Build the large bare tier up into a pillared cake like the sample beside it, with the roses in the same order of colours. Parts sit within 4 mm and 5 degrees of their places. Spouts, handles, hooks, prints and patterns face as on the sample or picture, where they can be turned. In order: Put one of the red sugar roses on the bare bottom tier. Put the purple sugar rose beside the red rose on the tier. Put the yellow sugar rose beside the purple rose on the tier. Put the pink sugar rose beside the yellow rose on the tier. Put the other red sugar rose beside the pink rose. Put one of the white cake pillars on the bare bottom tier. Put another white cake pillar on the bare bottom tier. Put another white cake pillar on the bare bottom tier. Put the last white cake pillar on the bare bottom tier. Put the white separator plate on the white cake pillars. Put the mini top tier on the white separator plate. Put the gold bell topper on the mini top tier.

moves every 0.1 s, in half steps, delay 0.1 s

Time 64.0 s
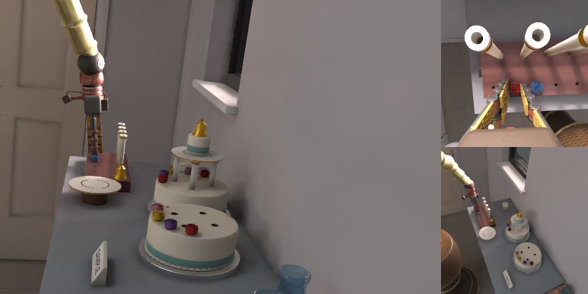C512 R410606664513599503521500402025e363456608

R500436494
R503428481
R504432464500498500500
R511448435
R517464409500496500500
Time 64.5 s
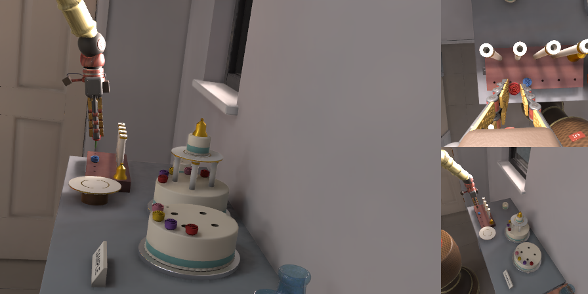C512 R411591660514599504522501402025e358448599

R523480393
R529486393497496500500
R536490394497496500500
R540490395498496499500
R545490396498496499500
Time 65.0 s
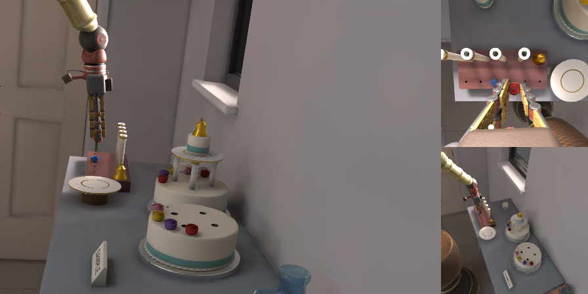C512 R419586633513599504525501403025e356442583

R548490396498496499500
R553490398498496499500
R556490401497496500500
R558490402497496500500
R559490403498496499500
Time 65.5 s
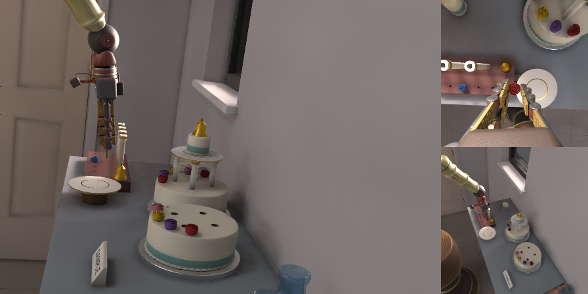C512 R432584608513599505529501404025e357440573

R561490405497496497500
R564488404497496497500
R565488406
R567490407498496499500
R566490409497496500500
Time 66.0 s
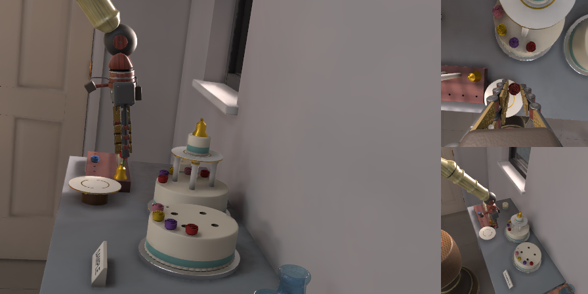C512 R448582584513599506532501405025e364441566

R566490409497496500500
R566488409498496499500
R566488409498496499500
R566488409498496499500
R564490410498496499500
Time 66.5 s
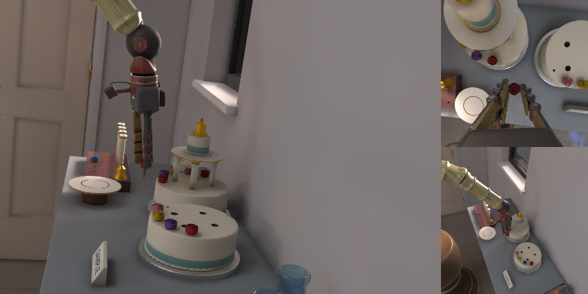C512 R466580560512599506536501407025e374444558

R563492412
R559494416498496499500
R547502430
R533512449
R517518475
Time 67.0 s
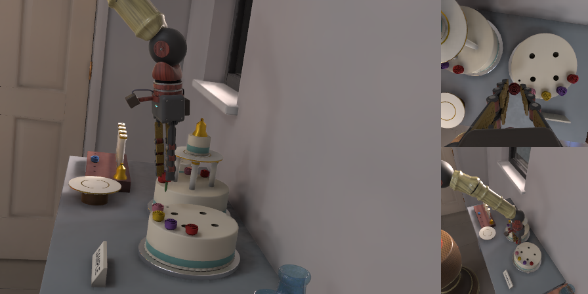C512 R481580540512599507539502408025e386450549

R505518491497498497500
R497512500
hold
hold
hold
hold
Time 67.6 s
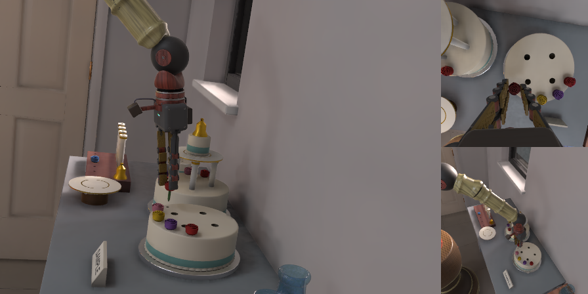C512 R483584537513599505540500408025e389453547

hold
R495496503
hold
R495496503
hold
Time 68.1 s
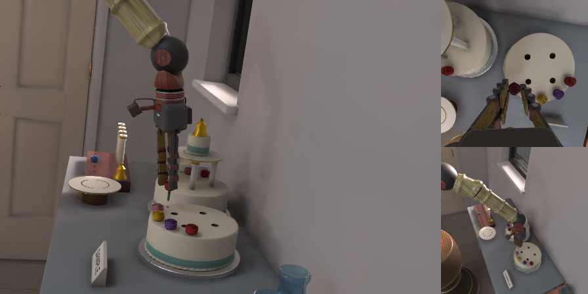C512 R483584538513599505540500408025e389453547

hold
R497496500
R499498502
R500502503
R500508503
R499512502
R497516500
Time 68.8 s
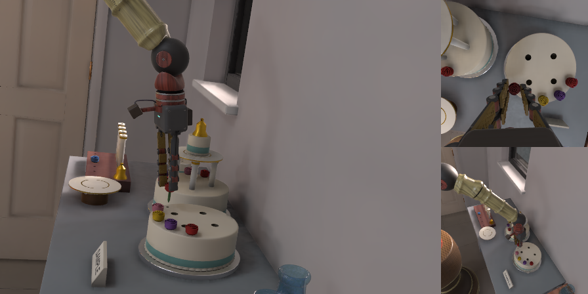C512 R483585538512599506540500408025e390454547

R497522500
R497526500
R497528500
R497528500
R496528502
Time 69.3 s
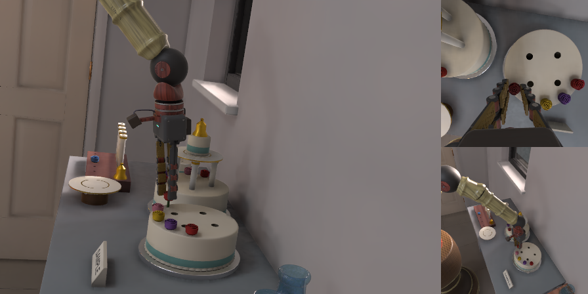C512 R483591538513599505540500408025e393456547

R496522502
hold
hold
hold
R497498500500500500510
R497496500
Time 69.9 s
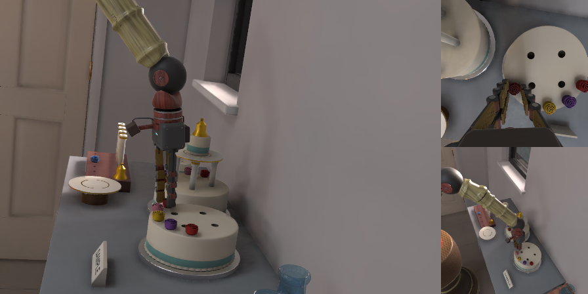C512 R483595538513599505540500408025e394458547

hold
hold
hold
hold
hold
hold
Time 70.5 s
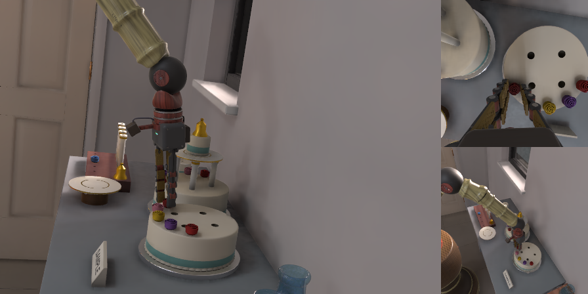C512 R483595538512599505540500408026e394458547

hold
hold
R497484500
R496470502
R495460506500502500500
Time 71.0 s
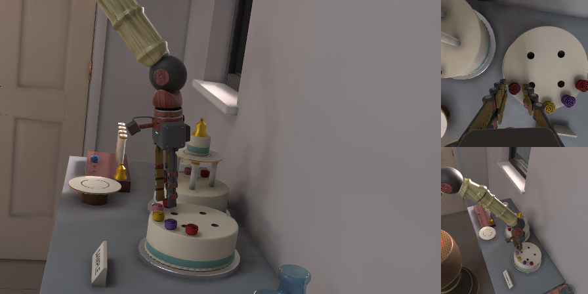C512 R483593538513599505540500408035e394457547

R488458516
R478462541500502503500
R468466568500504503500
R460474587500506503500
R453478597499506504500
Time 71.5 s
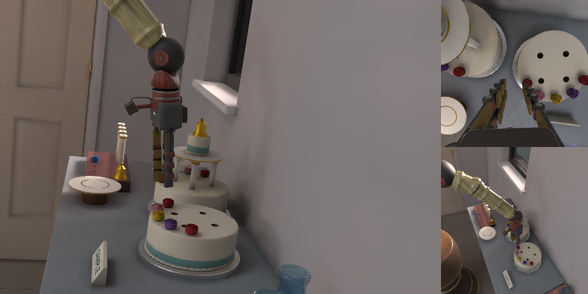C512 R478584548511599505537500407035e388452551

R451480600499506504500
R451480600499506504500
R452482599499506504500
R452482599
R451482600502504504500
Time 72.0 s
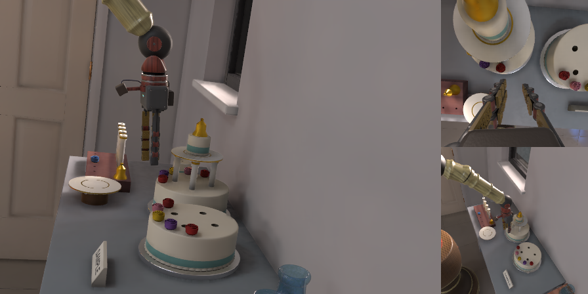C512 R466580574509600502532499405035e378446562

R451482600500506506500
R451482600500506506500
R451482600502506504500
R451482600502506504500
R451480600500506506500
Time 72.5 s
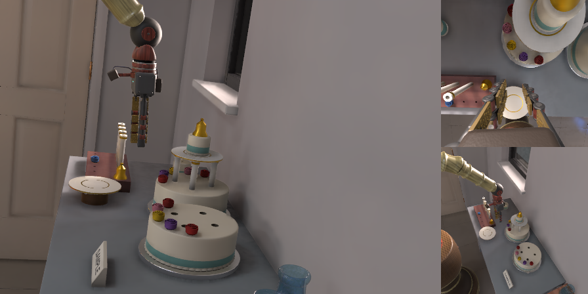C512 R454576600505600501528500404035e371443571

R454480600500506506500
R454482600502506504500
R453484597502506504500
R454488593502504504500
R463498576500504503500
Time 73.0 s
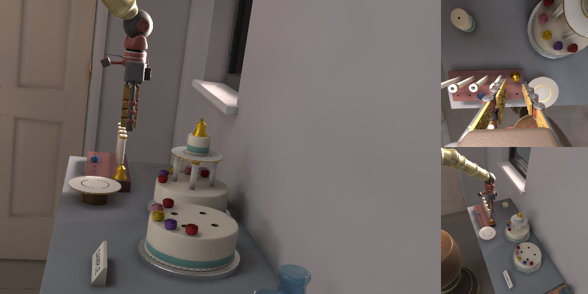C512 R441572625502600500522500403035e366442580

R474510554500504503500
R486518528
R495520509
R500512497
R500502494502500501500
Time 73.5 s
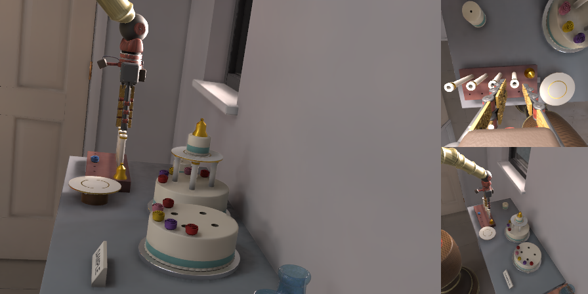C512 R436576636500600499520499402035e367444586

hold
hold
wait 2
R501498496
R502498494
hold
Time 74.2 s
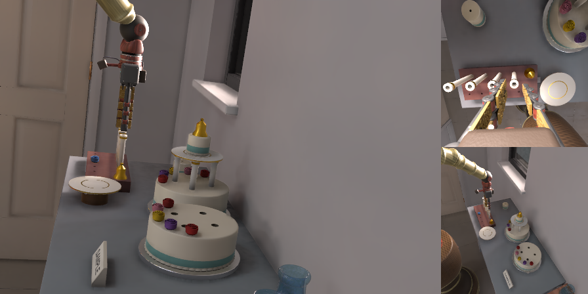C512 R437576635500600500520500402035e367444586

hold
hold
R498506499
R499516502
R500526500
R500530500
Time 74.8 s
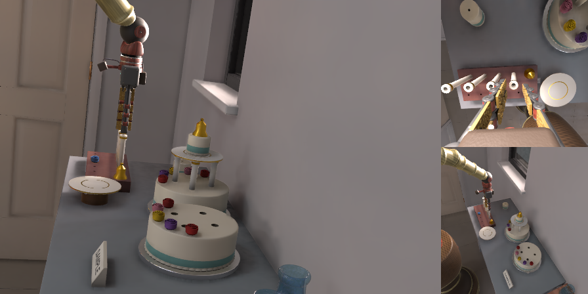C512 R437578635500600500520500402035e368445586

R500528497
R498522496
R498510496
Re518498510
hold
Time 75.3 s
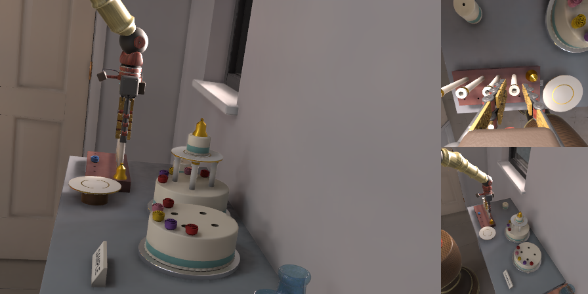C512 R437585635500600500520500402035e371448588

R500498497500500500476
R500498497
R500496497
hold
hold
